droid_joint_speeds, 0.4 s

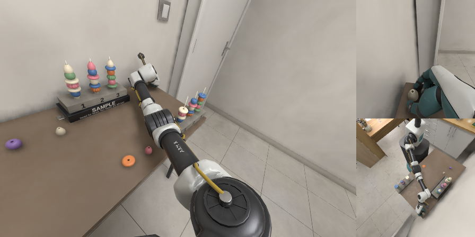R joints 76 36 34 -16 -57 96, 670 -711 15, 62 -16 -77, -24 -97 0, 18, tips 15 24 124, 15 70 125, 7 44 74, -10 40 66, -21 39 59. Torso joints 138. Base. Head -60 33. Camera 170 -82 426, 26 -73 -63, -84 -50 23

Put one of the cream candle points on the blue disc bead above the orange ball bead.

[-0.01, 0.00, 0.02, 0.00, -0.01, 0.00, 0.80, 0.000, -0.004, 0.003, 0.000, 0.003, 0.000, -0.002, 0.001, 0.001, 0.000, 0.000, 0.004, 0.000, 0.000, 0.000, 0.000, 0.000, 0.000, 0.000, 0.00, 0.00]
